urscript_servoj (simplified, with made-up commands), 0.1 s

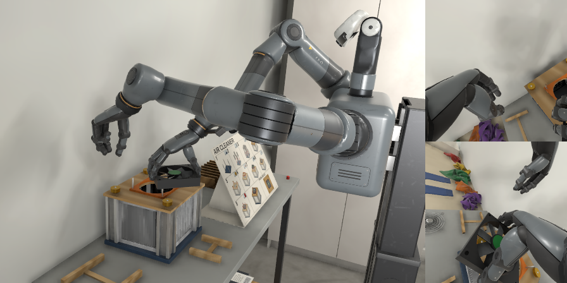R joints 137 17 -126 104 70 -18 100, 511 202 262, 2 4 -100, 80 60 4, 96, tips 17 -21 118, 30 113 119, 6 112 122, -19 113 118. L joints 84 89 -77 107 81 -58 42, 640 319 353, 0 -1 -100, -100 3 0, 19, tips 16 -29 124, 25 -65 125, 6 -64 125, -13 -41 66. Torso joints 748. Base. Camera 61 1182 697, 32 -90 -29, -94 -35 6
right: servoj([2.3952, 0.2969, -2.1925, 1.8073, 1.2253, -0.3149, 1.7459])
right: rq_move(0)
right: set_thumb([0.017, -0.021, 0.118])
right: set_index([0.030, 0.113, 0.119])
right: set_middle([0.006, 0.112, 0.122])
right: set_ring([-0.019, 0.113, 0.118])
left: servoj([1.4674, 1.5493, -1.3460, 1.8719, 1.4145, -1.0049, 0.7246])
left: rq_move(203)
left: set_thumb([0.016, -0.029, 0.124])
left: set_index([0.025, -0.065, 0.125])
left: set_middle([0.006, -0.064, 0.125])
left: set_ring([-0.013, -0.041, 0.066])
set_torso([0.748])
set_base([0.000, 0.000, 0.0000])

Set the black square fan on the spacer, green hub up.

right: servoj([2.4015, 0.2807, -2.2257, 1.7744, 1.3187, -0.3774, 1.7891])
right: set_thumb([0.017, -0.001, 0.123])
right: set_index([0.031, 0.100, 0.123])
right: set_middle([0.006, 0.105, 0.122])
right: set_ring([-0.021, 0.110, 0.119])
left: servoj([1.4671, 1.5504, -1.3459, 1.8727, 1.4147, -1.0044, 0.7244])
left: set_index([0.025, -0.065, 0.124])
left: set_middle([0.006, -0.065, 0.125])
set_base([0.000, 0.000, 0.0001])
